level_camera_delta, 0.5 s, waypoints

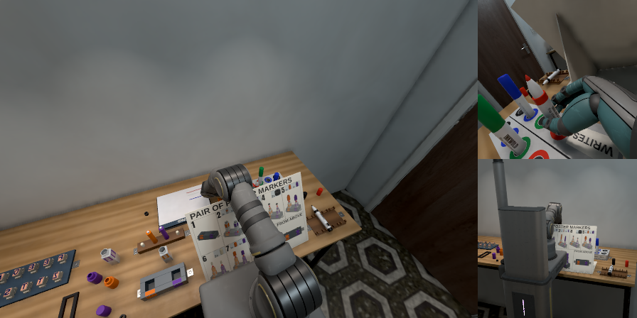R 80 689 505, 74 33 59, 62 1 -78, 15, tips 12 23 104, 20 50 106, 6 51 105. Base. Camera 762, 0 69 72, 100 0 0

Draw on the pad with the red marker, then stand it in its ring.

R500506500500500500485t500503500i500499500m500499500 B500500500
